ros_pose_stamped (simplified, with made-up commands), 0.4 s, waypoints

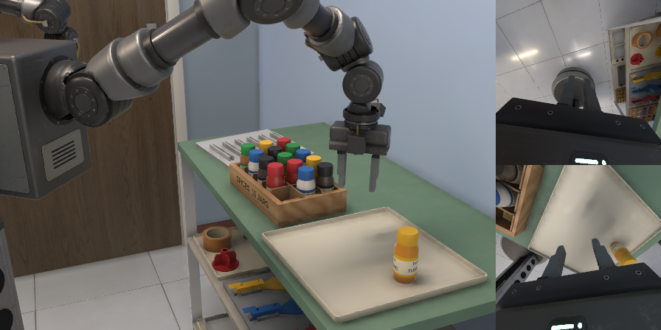R 258 -713 925, 0 1 -100, -1 -100 -1, 50. L 526 168 931, 0 0 -100, 19 -98 0, 16. Base. Camera -790 -868 1375, 87 32 -36, 34 -94 -2
right_pose: {position: {x: 0.2583, y: -0.7125, z: 0.9252}, orientation: {x: -1.000, y: 0.007, z: 0.000, w: 0.003}}
right_gripper: {position: 0.0505}
left_pose: {position: {x: 0.5263, y: 0.1675, z: 0.9315}, orientation: {x: 0.995, y: 0.095, z: 0.001, w: 0.001}}
left_gripper: {position: 0.0163}
base: {forward: 0.0000, left: 0.0000, turn_left: 0.000}

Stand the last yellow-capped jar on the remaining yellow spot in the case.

right_pose: {position: {x: 0.1584, y: -0.8259, z: 0.9107}, orientation: {x: -1.000, y: 0.008, z: 0.002, w: 0.001}}
left_pose: {position: {x: 0.5264, y: 0.1677, z: 0.9314}, orientation: {x: 0.995, y: 0.095, z: 0.001, w: 0.001}}
base: {forward: -0.0001, left: 0.0000, turn_left: 0.000}
